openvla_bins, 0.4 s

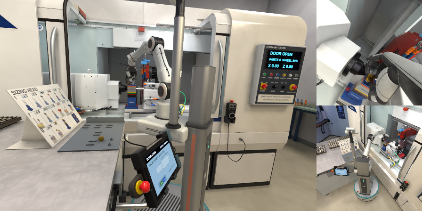R -311 -227 1617, -9 97 22, -17 -23 96, 7, tips 7 45 154, 41 83 156, 9 63 99, -14 59 88, -30 58 79. Base. Camera 1273, 4 -98 -20

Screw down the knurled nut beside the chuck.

128 128 128 128 128 128 0 135 133 127 124 121 126 128 128 128 128 128 128 128 128 128 128 128 128
